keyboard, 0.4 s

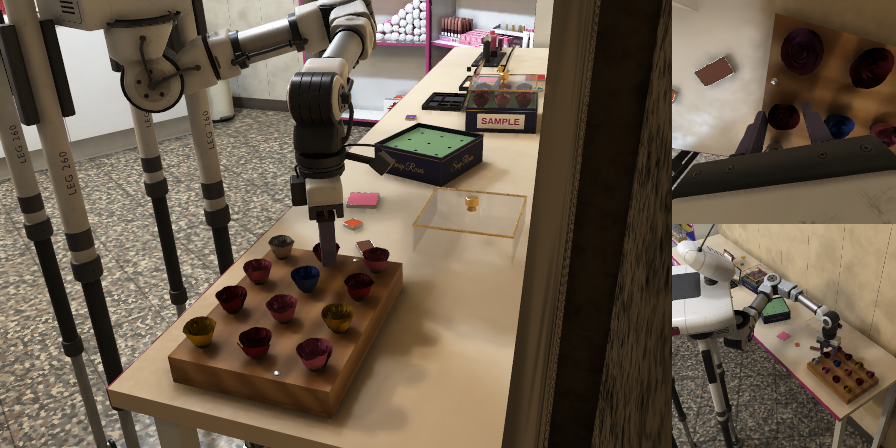R -38 443 818, 0 100 0, 8 0 -100, 48. Base. Camera 510, -3 44 90, 100 6 0

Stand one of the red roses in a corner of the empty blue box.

> x2
